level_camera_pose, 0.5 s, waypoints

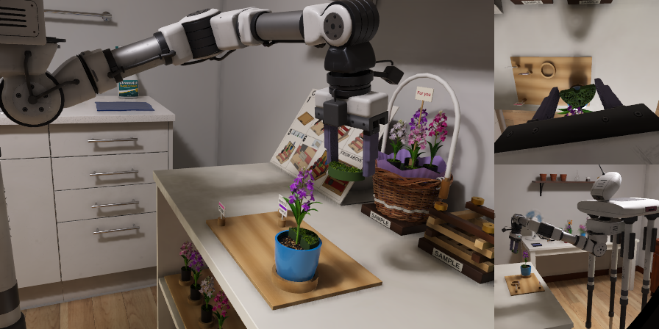R 183 179 654, 16 98 12, 60 0 -80, 67. Base. Camera 398, 2 28 96, 100 -6 0
R546545414516598512560500420067 B500500500

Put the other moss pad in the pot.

R521540401532593521553501415062
